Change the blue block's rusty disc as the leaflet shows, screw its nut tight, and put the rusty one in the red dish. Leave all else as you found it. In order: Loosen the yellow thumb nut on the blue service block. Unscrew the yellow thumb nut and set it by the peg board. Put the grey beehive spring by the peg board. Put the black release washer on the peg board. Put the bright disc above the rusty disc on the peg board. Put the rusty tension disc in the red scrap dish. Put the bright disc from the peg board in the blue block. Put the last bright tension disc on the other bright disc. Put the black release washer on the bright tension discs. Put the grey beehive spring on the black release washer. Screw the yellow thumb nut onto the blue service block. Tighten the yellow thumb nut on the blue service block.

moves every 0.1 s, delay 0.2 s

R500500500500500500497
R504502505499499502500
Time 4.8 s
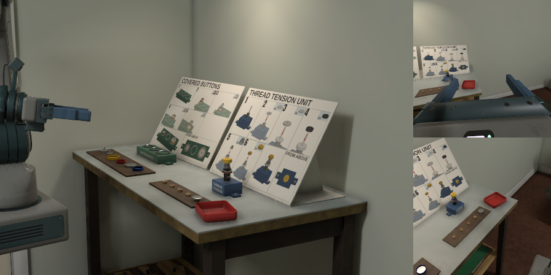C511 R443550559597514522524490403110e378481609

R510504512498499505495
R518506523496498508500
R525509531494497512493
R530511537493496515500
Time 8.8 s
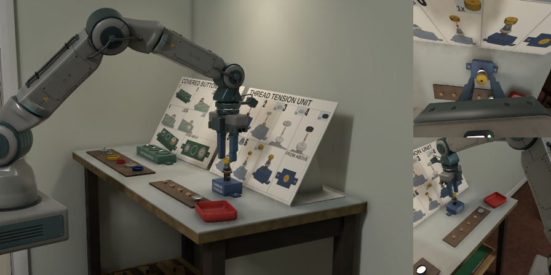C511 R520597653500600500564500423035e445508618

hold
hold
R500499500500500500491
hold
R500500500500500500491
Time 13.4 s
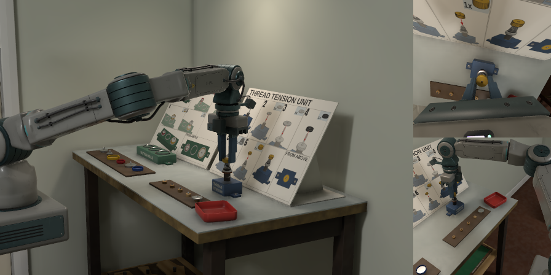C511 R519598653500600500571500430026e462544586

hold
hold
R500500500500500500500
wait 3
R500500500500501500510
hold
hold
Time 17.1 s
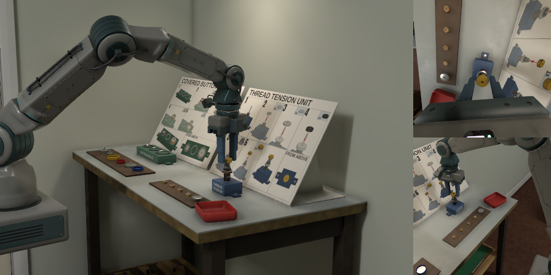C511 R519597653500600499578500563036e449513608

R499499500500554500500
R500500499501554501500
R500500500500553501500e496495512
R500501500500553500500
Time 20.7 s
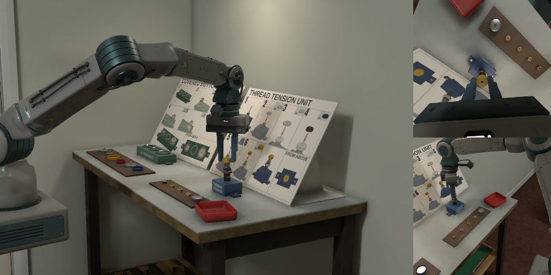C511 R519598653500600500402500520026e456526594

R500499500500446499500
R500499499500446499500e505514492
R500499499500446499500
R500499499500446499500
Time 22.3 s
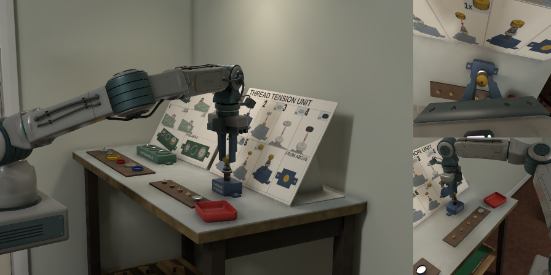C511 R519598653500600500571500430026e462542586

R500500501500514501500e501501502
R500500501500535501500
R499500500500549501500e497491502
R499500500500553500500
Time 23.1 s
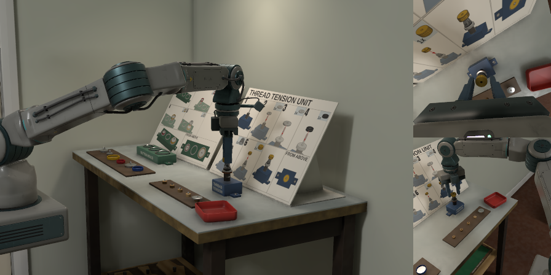C511 R519597653500600500496500400036e460538588

R500499500500554500500
R500500499501554501500
R500500500500554501500e495488507
R499500500500554501500
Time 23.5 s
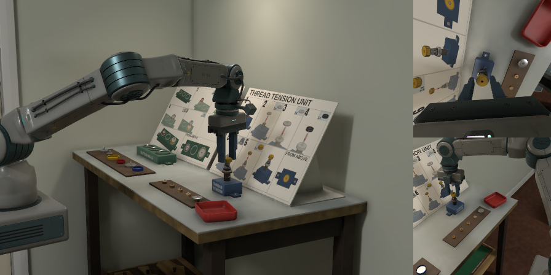C511 R519597653500600500419500441036e458530591

R500500500500554501500
R500500500500554501500e495488508
R500500501500554500500
R500500500500554500500
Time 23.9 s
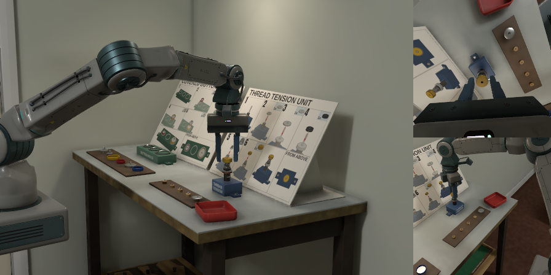C511 R519597653500600500401500517036e455525594

R499499500500554501500e494489510
R500500500500554501500
R501500500500554501500
R500499501500554500500e494489511
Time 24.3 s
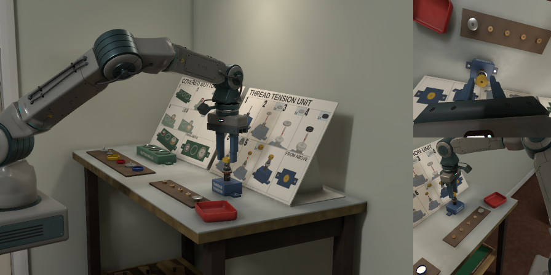C511 R519597653500600500435500576036e453521598

R500500500500553500500
R500501499500553501500
R499500500500554501500e494491512
R500499500500554500500
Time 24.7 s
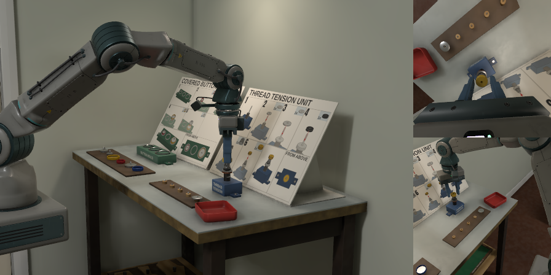C511 R520597653500600500509500600036e451516603

R500500500500554500500
R500500500500554500500e495492512
R500500500500554500500
R500500499500554501500
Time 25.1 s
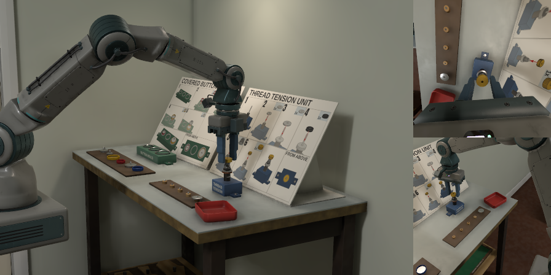C511 R519597653500600500584500555036e448512610

R499500500500554501500e495494513
R500500500500554500500
R500500500500554500500
R500500501500553500500
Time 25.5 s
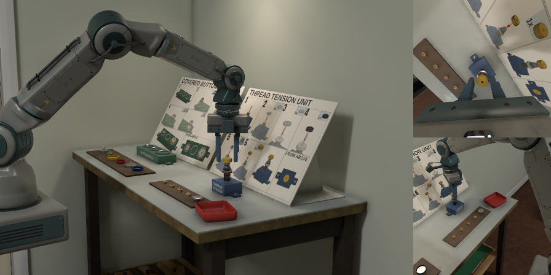C511 R519597653499600500599500488036e446510614

R500500500500540500500
R500499499500519500500
hold
R500500500
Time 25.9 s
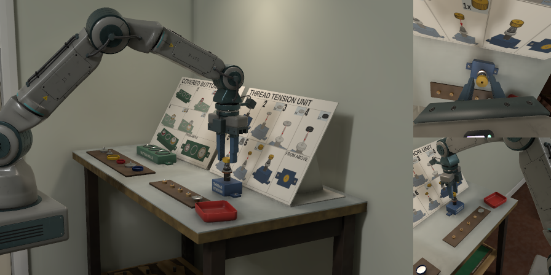C511 R519597653500600500564500423036e444507621

R500500500500499500491
hold
R500500500
R500500500500500500491
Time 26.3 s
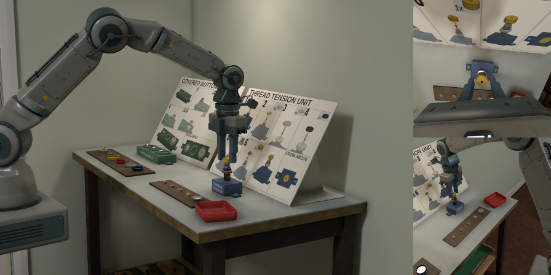C511 R519597653500600500564500423034e444507621

hold
hold
hold
R500500500500486500500
R500500500500465500500
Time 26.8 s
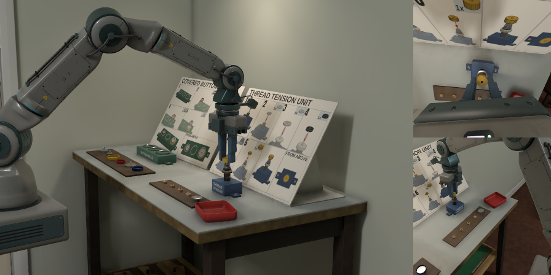C511 R519597653500600500564500423026e444507621

R500500500500451500500e505505487
R500500500500447500500
R500500500500446499500
R500500500500446499500e505505485
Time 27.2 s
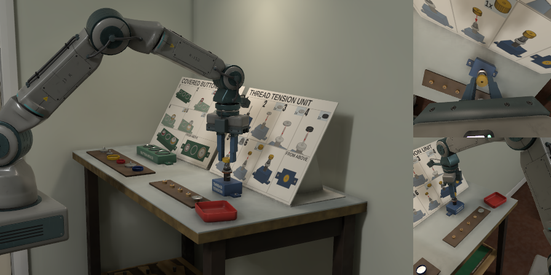C511 R519597653500600500590500457026e445508618

R500500500500446499500
R500500500500446499500
R500500500500446499500e505508485
R499500500501446499500
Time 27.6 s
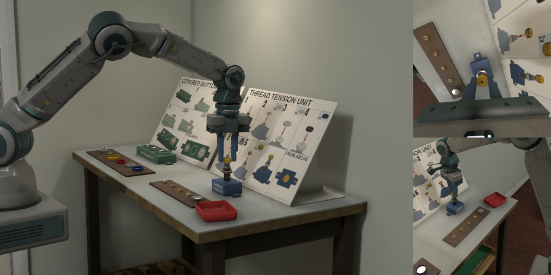C511 R520597653500600500594500534026e447511612

R499500500501446500500
R499500500500446500500e506509486
R499500500500446500500
R499500500500446500500
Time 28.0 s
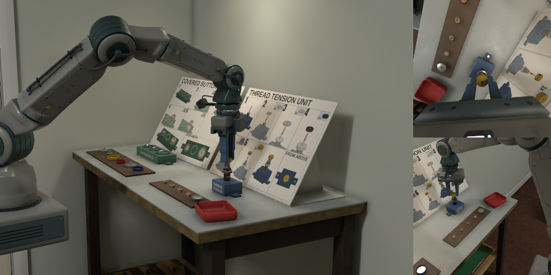C511 R520597653500600500532500595026e450515605

R499500500500446499500e506511486
R499500500500446499500
R499500500500446500500
R499500500500446500500e506513488
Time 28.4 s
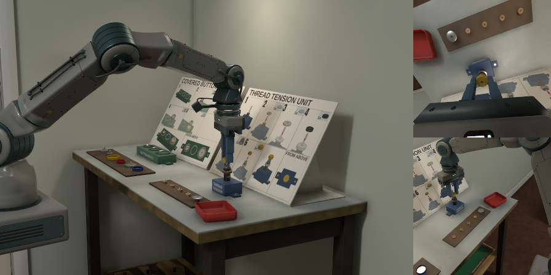C511 R520597653500600500464500593026e452518601

R500500500500446500500
R500500500500446499500
R500500499500446499500e506513489
R500500499500446499500
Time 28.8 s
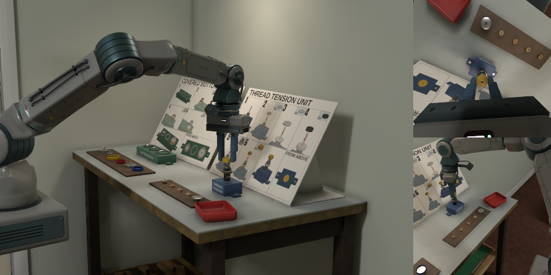C511 R519597653500600500404500530026e455525595

R500500499500446499500
R500500499500446499500e505514491
R500500500500446499500
R500500500500446499500
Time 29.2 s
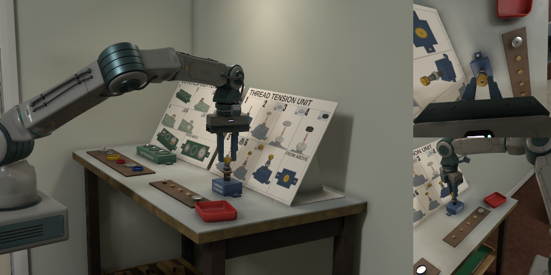C511 R519597653499600500412499452026e458530591

R500500500500446498500e504513492
R500500499501446499500
R500500499501446499500
R500500499501446499500e504513494
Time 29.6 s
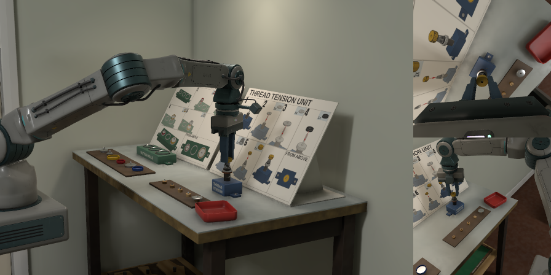C511 R519597653500600499463499407026e459535589

R500500500500446499500
R500500500500447499500e505514496
R500500500500460499500
R500500500500481500500
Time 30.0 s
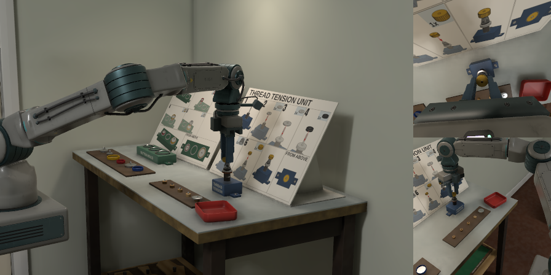C511 R519598653500600500541500409026e461540587

hold
hold
R500500499500500500510
R500500499500500500509
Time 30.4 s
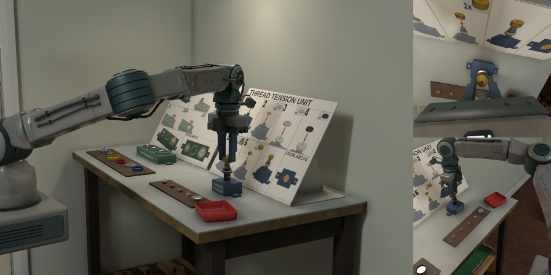C511 R519598653500600500571500429026e462542587

hold
hold
R500500501500505500500
R500499501500524500500
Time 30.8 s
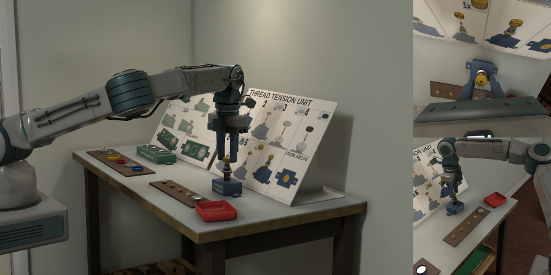C511 R519598653500600500571500429035e462542586

R500499500500543501500e497491502
R500500500500552501500
R500501500500554501500e496489503
R500500500500554500500
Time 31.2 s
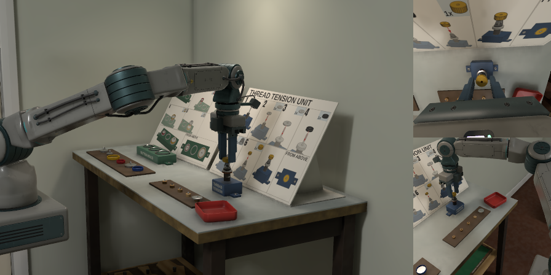C511 R519597653500600500535500406035e461539588

R500499500500554500500e495488504
R500499501500554500500
R500500501500554501500
R500500500500554501500e495488505
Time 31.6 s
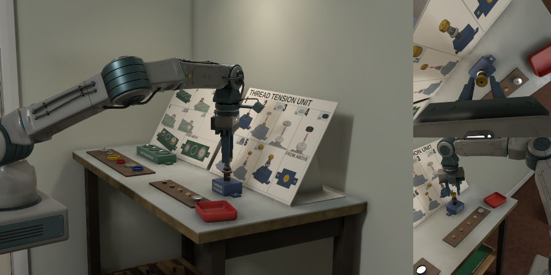C511 R519597653500600500466500406035e459535589

R500500499500554500500
R500500500500554501500e494488506
R500499501500554501500
R500500500500554501500e494488508
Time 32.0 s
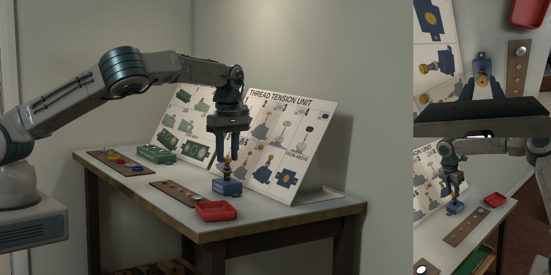C511 R520598653500600500409500458035e457529592

R500500500500554500500
R499500500500554500500e494488509
R500500500500554500500
R500500499500554501500
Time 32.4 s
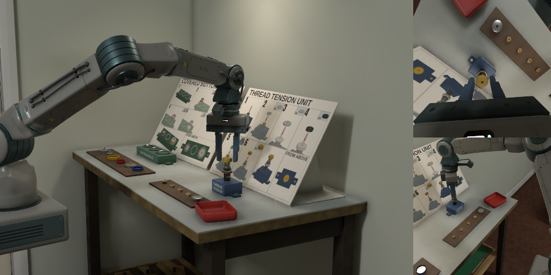C511 R519597653500600500407500536035e455524596

R500499500500554501500e495489511
R500500501500554500500
R500500500500554500500
R499500500500553501500e494491511
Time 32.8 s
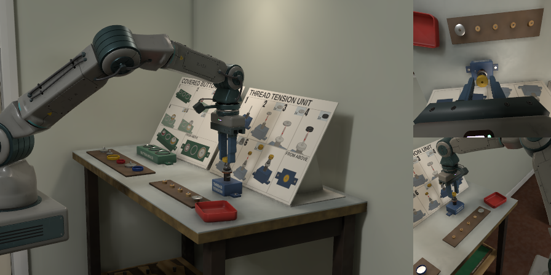C511 R519597653500600500470500595035e452517602

R500500500500553501500
R501500499500554500500
R500499501500554500500e494491512
R499499500500554500500
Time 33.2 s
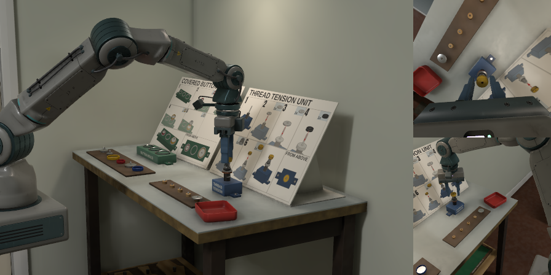C511 R519597653500600500538501592035e450514606

R500501499500554500500
R500500500500554500500e495494513
R500500500500554501500
R500500499500554501500
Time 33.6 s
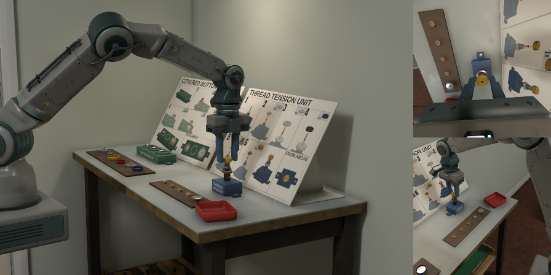C511 R519597653500600500596500528035e447510613

R500499501500554500500e495495513
R499500501500554500500
R500500500500549500500
R500500500500529500500
